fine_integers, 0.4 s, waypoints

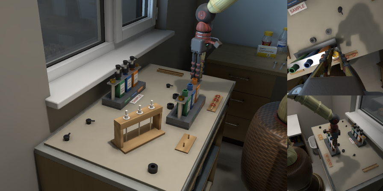R 459 107 156, -1 -1 -100, 8 -100 1, 23. Base. Camera -242 1075 655, 66 -59 -47, -66 -75 3
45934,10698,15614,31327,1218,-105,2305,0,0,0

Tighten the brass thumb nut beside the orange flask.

46215,10915,15670,31405,274,0,3805,4,7,1
